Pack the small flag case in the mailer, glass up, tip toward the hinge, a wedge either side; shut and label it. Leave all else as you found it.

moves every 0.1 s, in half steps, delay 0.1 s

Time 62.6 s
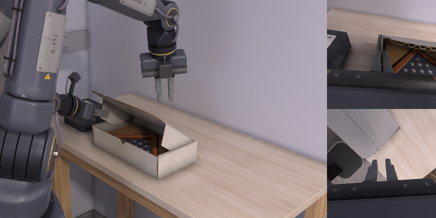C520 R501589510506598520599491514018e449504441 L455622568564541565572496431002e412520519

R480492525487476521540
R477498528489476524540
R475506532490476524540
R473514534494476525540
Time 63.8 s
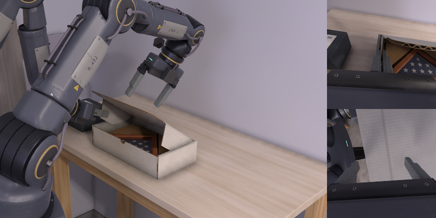C520 R485598532445583492566549557104e470527475 L455622568564541565572496431002e412520519

R491506510
R495502503501498502500
hold
hold
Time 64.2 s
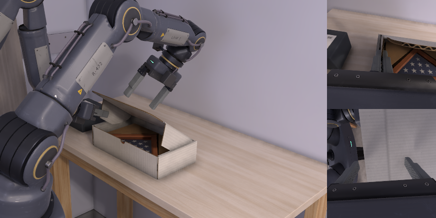C520 R483599534441580490560552560104e472532479 L455622568564541565572496431002e412520519

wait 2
R497504497
R492512498
R487518496501500498500
R483524495503500497500
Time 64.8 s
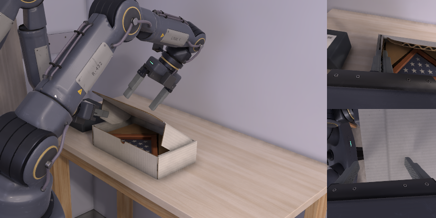C520 R483600533441580490561552560104e472532478 L455622568564541565572496431002e412520519

R485520495e489494503
R489514496 L500498500500500500516
R494508498
L500498500501500498500
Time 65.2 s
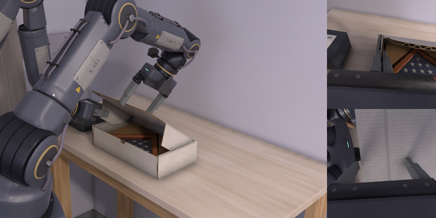C520 R480605533442581491561551561104e470530478 L455622568564542565572496431002e412520519

hold
L497498497
L486490485
L472482477
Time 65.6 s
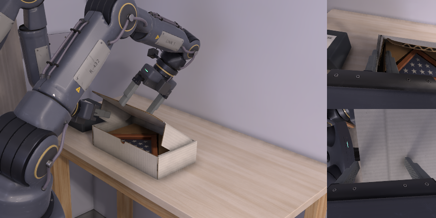C520 R480605533442581491561551561104e470530478 L455622568564541565572496431018e412520519

L456476480496500505500
L443474495492500512500
L434478526485500521500
L432482552479500527500
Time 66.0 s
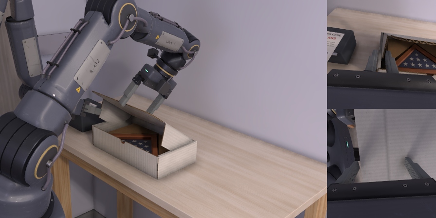C520 R480605533442581491561550561104e470530478 L447618564562546564572497431018e402513518

L447488563478500531500
L465490567476502530482
R499500498500500500500 L494492567473502527500
L519494569471502525500
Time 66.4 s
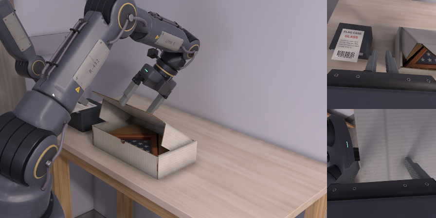C520 R480605533442581491561550561104e470530478 L436615577551567554572501431018e378506522

L545500566471504525500
L561502567470504522500
L570504559469504520500
L573504550468504517500
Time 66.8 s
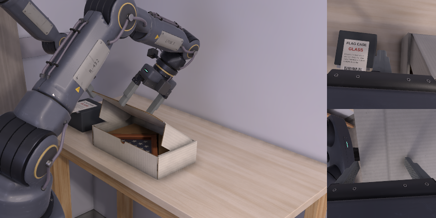C520 R480605533442581492562550561104e470530478 L444615593538585536570498429000e383510530

L577508534469504513500
L576510517470504510500
L576514496469506507500
L580516479467506505500
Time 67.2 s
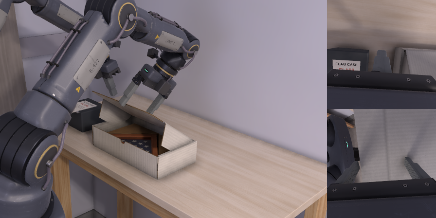C520 R480605533442581491562550561104e470530478 L460617601529595513569489428000e397522542

L581520460466504500500
L582524444466504496500
L581526435466504494500
L583528427467502492500
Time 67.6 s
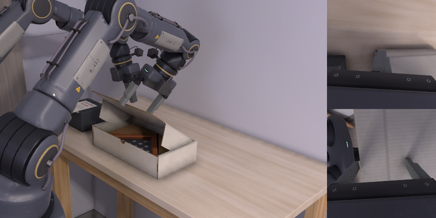C520 R480605533442581491562550561104e470530478 L478622594528595487566471431000e409537550

L583528421467502492500
L577526419467502492500
L570526415471502491500
L561528412476500489500e535542488
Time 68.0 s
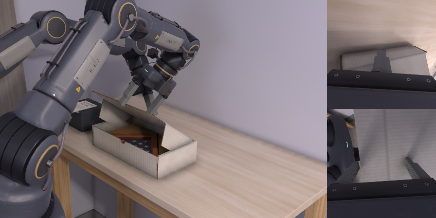C520 R480605533442581492562550561104e470530478 L496628578532588464563452439000e418552553

L545522422482498490500e524522484
L528516437488498492500
L510506461
L498502480
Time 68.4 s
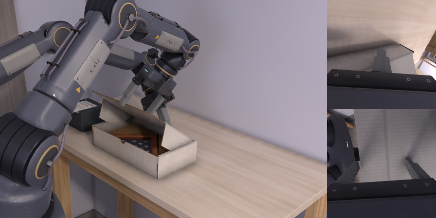C520 R480605533442581492561550561104e470530478 L506633562538579452560440447000e423557550

hold
hold
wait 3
L498496501
hold
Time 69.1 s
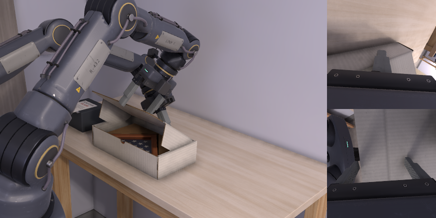C520 R480605533442581492562550561104e470530478 L506634559538579452560439448000e422556550

L498498499
hold
hold
R500502500
R503504503
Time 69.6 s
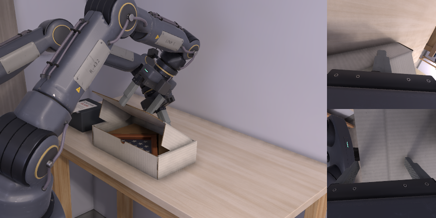C520 R480605533442581491562550561104e470530478 L506633560538579452560439448000e422556550

R505510506506500494500
R505512506513500485500
R503512503519500481500
R503514503521500479500
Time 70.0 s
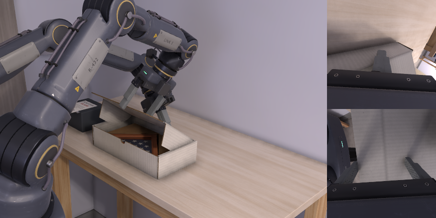C520 R481607534447585496564543564106e469529477 L506633560538579452559439448000e422556550

R503516503521500479500
R505516504522502477500
R507516504522502477500
R508516507522502477500
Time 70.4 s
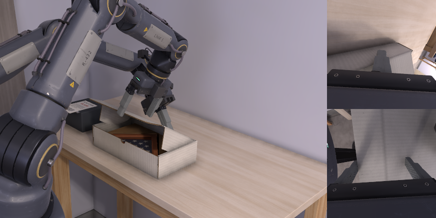C520 R480609533459591508568525569106e465522471 L507633560539579452559439448000e422556550

R510516507522502477500
R512516510522502475500
R515516511522502475500
R517516514522502477492e487488488
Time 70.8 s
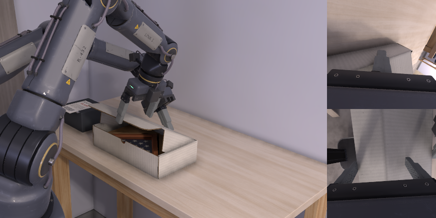C520 R480612533470594519570508571107e462517466 L507633561540579453559439448000e422556550

R518516516521502479500
R517514514519502479489
R514512510519502479500
R512512510519500481485
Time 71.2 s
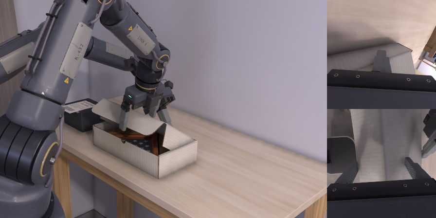C520 R482616535483593531570490570101e460514463 L507633560539579453559439448000e422556550

R510514509518500482500
R510518509512500487493
R513518512509500492500
R513520512
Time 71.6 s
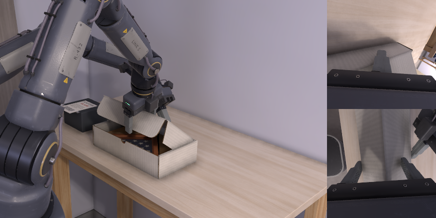C520 R484618538494590543568472568087e460513460 L507633560539579452559439448000e422556550

R514520510 L497502495
R512522510495502503500 L498500501
R503524503 L492494520501502502500
R494528494494500505500 L480484544508502500500
